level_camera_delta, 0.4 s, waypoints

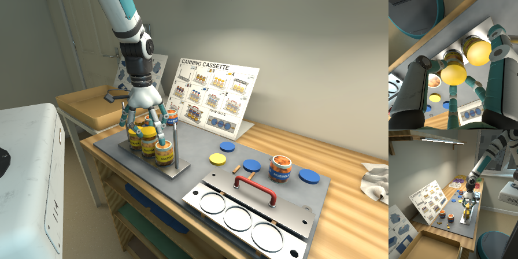R -152 312 567, 0 100 0, 61 0 79, 52, tips 0 -33 147, 98 -32 140, 21 28 147, -20 27 147, -97 -31 140. Base. Camera 1252, 0 48 88, 100 1 0

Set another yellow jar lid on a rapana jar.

R500512499500500500485t500505498i500500500m497497498r503495498l500500500 B500500500
